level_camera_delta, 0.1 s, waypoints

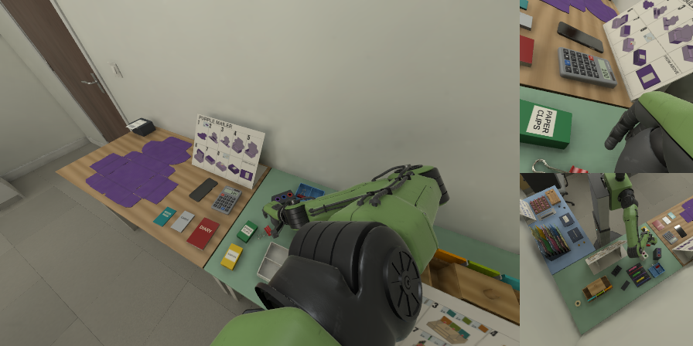R 44 648 348, -1 100 0, -52 -1 85, 36, tips 15 12 124, 15 82 126, 6 43 74, -10 40 66. Base. Head -49 46. Camera 726, 0 72 70, 100 0 0

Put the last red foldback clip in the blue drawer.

R499520500500500500499t500500500i500500500m500500499r500500499 B500500500 E502500
